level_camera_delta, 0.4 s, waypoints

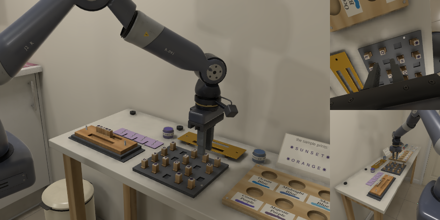R 114 411 786, 0 100 0, -61 0 -79, 26. Camera 493, 0 36 93, 100 -1 0

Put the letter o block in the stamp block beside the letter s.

R520542487500500499500
